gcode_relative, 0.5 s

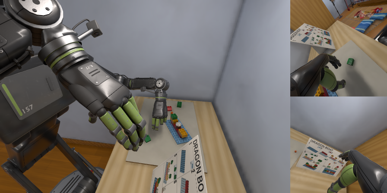R 464 -58 437, 0 0 -100, 100 0 0, 96, tips 15 -12 123, 21 106 124, 4 106 125, -13 107 122, -28 104 102. L 417 333 86, 0 0 -100, -26 96 0, 44, tips 15 -17 124, 24 -76 125, 7 -76 125, -10 -40 66, -21 -39 59. Base. Camera 611 -230 648, -35 77 -54, 91 41 -1

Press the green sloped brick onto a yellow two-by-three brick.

T2 G91 G1 X-21.9 Y-41.5 Z-13.9 A0.0 B-0.3 C-35.9 S44.3
